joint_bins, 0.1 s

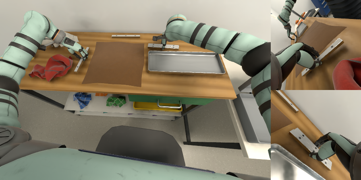R joints 86 34 -78 70 71 -69 82, 665 -71 862, 0 0 -100, 100 4 0, 24, tips 12 23 104, 16 59 105, 3 60 105. L joints 42 61 -17 75 136 -112 -40, 509 365 875, 0 0 -100, -4 100 0, 9, tips 13 -29 104, 20 -49 105, 4 -51 105. Torso joints 214. Base. Head 8 55. Camera 146 12 1314, 43 8 -90, 14 -99 -2

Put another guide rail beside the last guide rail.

128 128 128 128 128 128 128 28 128 128 128 128 128 128 128 128 128 128 129 128 129 128 130 131 0 128 128 128 128 128 128 128 128 128 128 128 128 128 128 128
